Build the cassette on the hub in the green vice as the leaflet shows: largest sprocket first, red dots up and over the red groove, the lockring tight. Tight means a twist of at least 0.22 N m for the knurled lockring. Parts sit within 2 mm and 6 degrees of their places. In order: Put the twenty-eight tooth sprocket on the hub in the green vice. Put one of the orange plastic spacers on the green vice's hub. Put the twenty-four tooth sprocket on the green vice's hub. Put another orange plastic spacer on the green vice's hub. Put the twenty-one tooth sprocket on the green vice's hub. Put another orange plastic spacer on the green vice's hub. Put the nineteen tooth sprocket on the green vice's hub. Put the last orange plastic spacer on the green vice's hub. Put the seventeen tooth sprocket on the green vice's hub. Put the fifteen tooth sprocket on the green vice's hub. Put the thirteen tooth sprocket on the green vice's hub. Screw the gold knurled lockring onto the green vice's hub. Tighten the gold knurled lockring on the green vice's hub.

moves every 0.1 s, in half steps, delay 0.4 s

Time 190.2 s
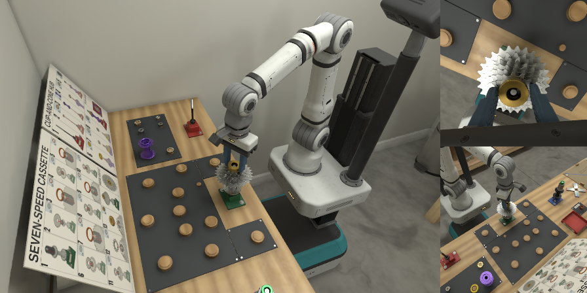C541 R513653405500600500421500562048e581573464

R500502500500402500500
R500502500500396500500
R500502500500396500500
R500502500500396500500
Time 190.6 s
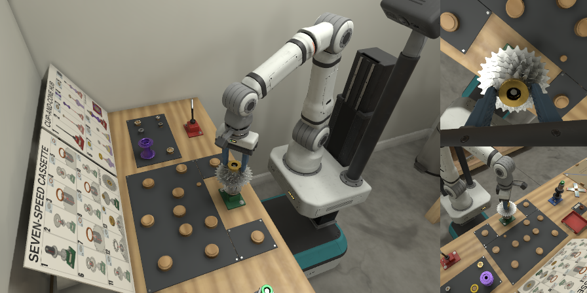C541 R513653405500600500404500528048e581573464

R498502500500396500500
R498502500500394500500
R500502500500394500500
R500502500500396500500
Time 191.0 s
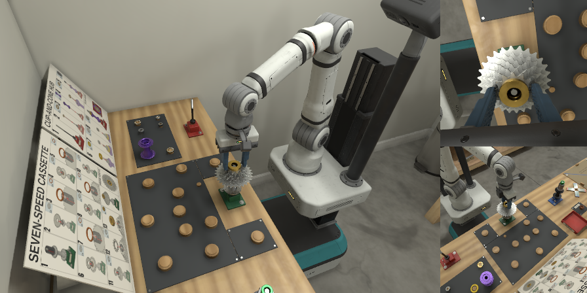C541 R513653405500600500415500447048e582573465

R500502500500396500500
R498502500500396500500
R498502500500396500500
R500502500500396500500
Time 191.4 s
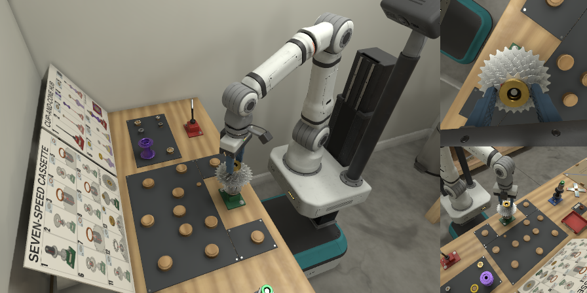C541 R513653405500600500475500403048e581573464

R500502500500394500500
R500502498500394500500
R498502498500398500478
R498502500500408500500
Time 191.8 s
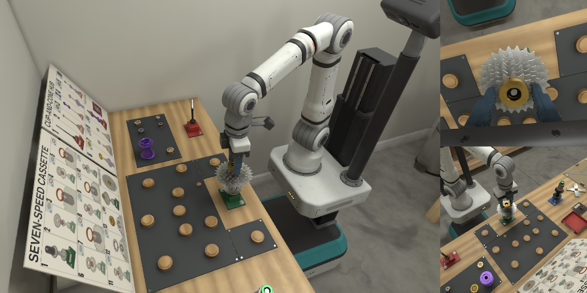C541 R513653405500600500539500408048e581573465

R500502500500424500500
R500502500500458500500
R500502500500490500500
hold
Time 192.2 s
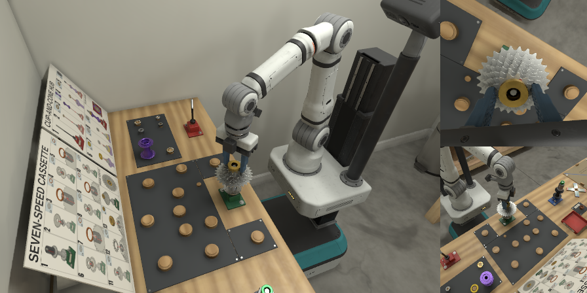C541 R513653405500600500590500457045e581573464

hold
R500502500500528500500
R500502500500556500500
R500502500500578500500
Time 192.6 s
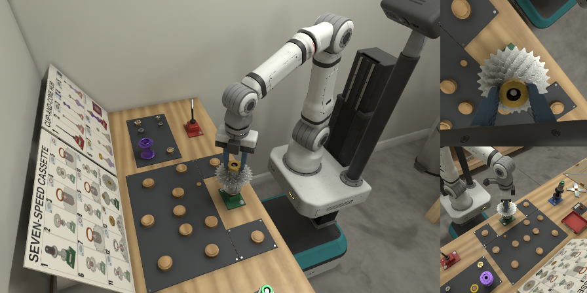C541 R513653405500600500596500474039e581573464

R500502500500590500500
R500502500500596500500
R500502500500596500500
R500502500500596500500
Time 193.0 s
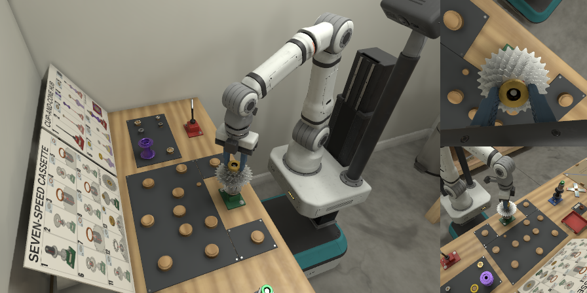C541 R513653405500600500583500444039e581573464

R500502500500596500500
R500502500500598500500
R500502500500598500500
R500502500500596500500
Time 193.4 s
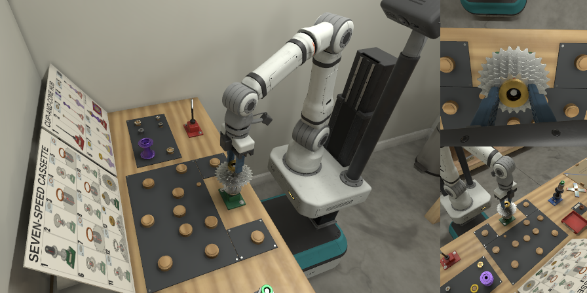C541 R513653405500600500530500405039e581573464

R500502500500596500500
R500502500500598500500
R500502500500598500500
R500502502500596500500
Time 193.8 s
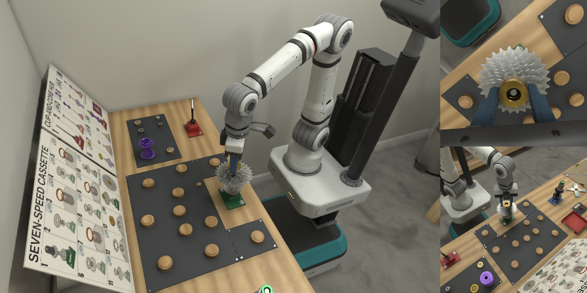C541 R513654405500600500464500407039e581573464

R500502502500596500500
R500502502500598500500
R500502502500594500500
R500502500500574500500
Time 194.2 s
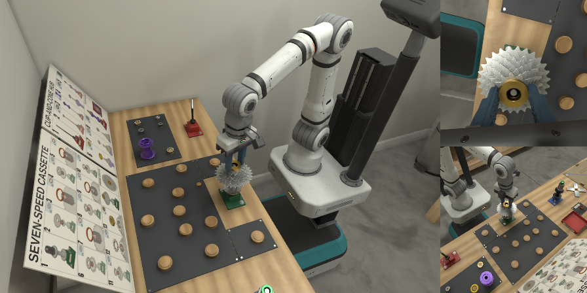C541 R513654405500600500414500450039e581573464

R500502500500550500500
R500500500500492500500
hold
hold
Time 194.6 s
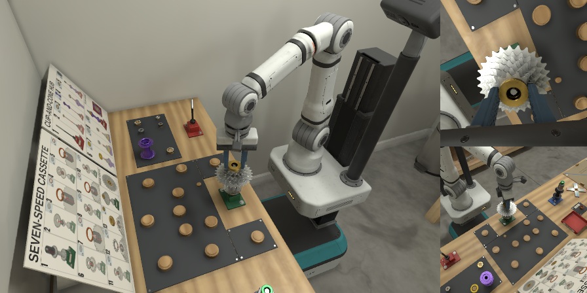C541 R513654405500600500400500508038e581573464

hold
hold
R500500500500498500516
hold
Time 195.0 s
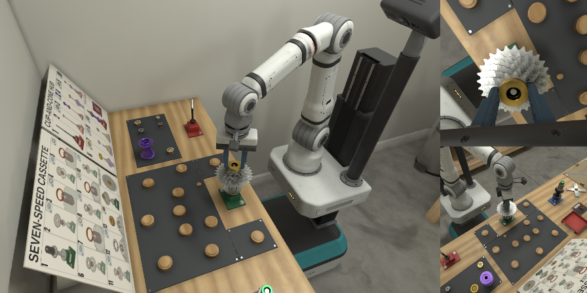C541 R513654405500600500400500506038e581573464

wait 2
R500498500500498500506
R500492500
R500482500500500500505
R500462500
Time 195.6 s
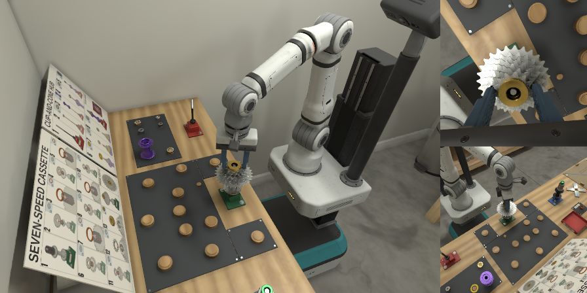C541 R513654405500600500400500505054e581573464

R504444502500500500505
R515428513
R528422524
R530430527
